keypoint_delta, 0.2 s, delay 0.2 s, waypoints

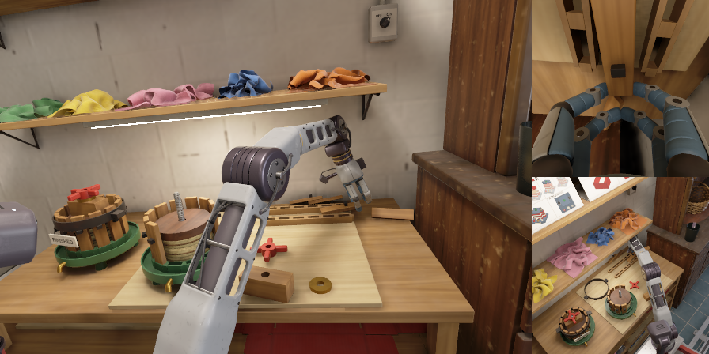R 261 407 903, 35 94 -2, 1 2 100, 26, tips 19 -20 146, 18 21 147, -18 6 142, -18 -5 141. Base. Camera 458, -3 31 95, 99 11 0

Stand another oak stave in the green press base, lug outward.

R504492492484507527483506475t500521493i500470489m500485493r500514494 B500500500
